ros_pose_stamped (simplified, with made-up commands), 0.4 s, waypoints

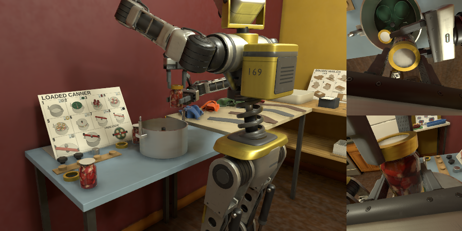R 366 5 243, -17 98 -12, 98 18 1, 59. L 368 -7 309, 0 1 -100, -38 -92 -1, 59. Base. Camera -482 821 469, 70 -67 -24, -69 -73 0
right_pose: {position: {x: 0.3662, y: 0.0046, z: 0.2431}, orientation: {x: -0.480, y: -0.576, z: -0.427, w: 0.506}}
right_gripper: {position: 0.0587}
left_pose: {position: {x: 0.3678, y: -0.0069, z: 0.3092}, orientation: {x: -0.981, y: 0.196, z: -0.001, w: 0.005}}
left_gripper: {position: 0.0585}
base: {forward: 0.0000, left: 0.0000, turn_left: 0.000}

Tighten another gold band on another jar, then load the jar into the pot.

right_pose: {position: {x: 0.3657, y: 0.0043, z: 0.2434}, orientation: {x: -0.480, y: -0.580, z: -0.422, w: 0.505}}
right_gripper: {position: 0.0477}
left_pose: {position: {x: 0.3675, y: -0.0066, z: 0.3107}, orientation: {x: -0.820, y: 0.572, z: -0.003, w: 0.003}}
left_gripper: {position: 0.0486}
base: {forward: 0.0000, left: 0.0000, turn_left: 0.001}
